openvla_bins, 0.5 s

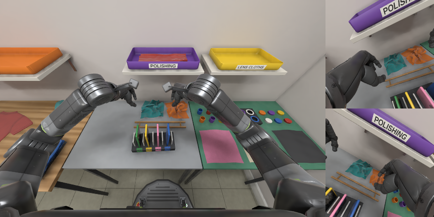R 50 -35 524, -24 54 80, -6 -84 55, 12, tips 15 28 124, 15 66 125, 6 43 74, -10 40 66, -22 39 60. L -136 -36 524, 24 54 81, 9 82 -57, 15, tips 15 -26 124, 15 -67 125, 7 -44 74, -10 -40 66, -21 -40 59. Base. Head 0 47. Camera 630, 0 -66 -75

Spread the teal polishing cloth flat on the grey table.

128 152 155 128 128 128 32 128 128 128 128 128 128 128 128 128 128 128 128 128 128 128 128 151 154 128 128 128 39 128 128 128 128 128 128 128 128 128 128 128 128 128 128 128 128 128 128 128 128
